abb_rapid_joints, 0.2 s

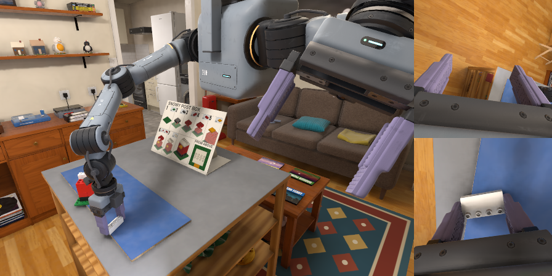R joints 71 2 -107 63 -66 -9 23, 483 -2 28, 0 0 -100, -79 -61 0, 63. L joints 77 125 -56 130 -65 15 -44, 325 531 452, 59 -3 -80, 38 -87 32, 94. Torso joints 748. Base. Camera 508 658 551, -46 -80 -38, -86 51 -2
T_ROB_R: MoveAbsJ [71.0,2.2,-106.5,62.7,-66.1,-9.1,23.5], vmax, fine, tool0;
T_ROB_R: g_MoveTo 62.5;
T_ROB_L: MoveAbsJ [77.2,124.7,-56.4,130.2,-65.3,14.9,-43.6], vmax, fine, tool0;
T_ROB_L: g_MoveTo 94.0;
Set_torso [747.8];
Set_base [0.0,0.0,0.0];

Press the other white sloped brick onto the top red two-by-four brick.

T_ROB_R: MoveAbsJ [71.9,2.8,-106.4,64.1,-66.7,-8.9,22.8], vmax, fine, tool0;
T_ROB_R: g_MoveTo 48.5;
